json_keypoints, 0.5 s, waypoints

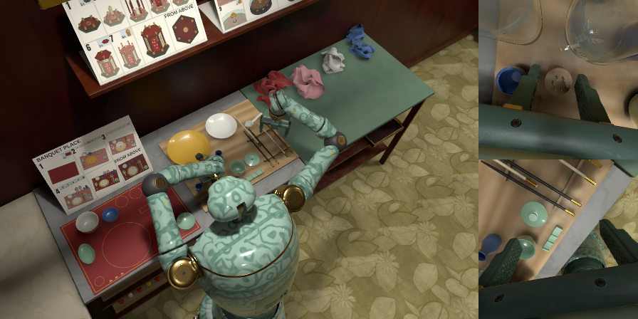R 413 -416 233, 1 0 -100, -76 -66 -1, 99. L 475 -103 58, 34 -2 -94, -9 -100 -1, 45. Base. Camera -295 358 1627, 41 -34 -84, -60 -80 3
{"right": {"points": [411.5, -415.7, 353.2, 458.1, -377.0, 233.9, 368.6, -454.6, 232.6]}, "left": {"points": [434.4, -100.6, 170.6, 472.1, -135.7, 57.5, 477.6, -71.3, 57.9]}, "base": [0.0, 0.0, 0.000]}

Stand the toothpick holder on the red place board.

{"right": {"points": [411.7, -415.7, 353.1, 458.2, -377.0, 233.8, 368.7, -454.6, 232.5]}, "left": {"points": [435.4, -99.7, 160.3, 473.5, -122.6, 47.2, 476.8, -84.1, 47.1]}, "base": [0.0, 0.1, 0.000]}
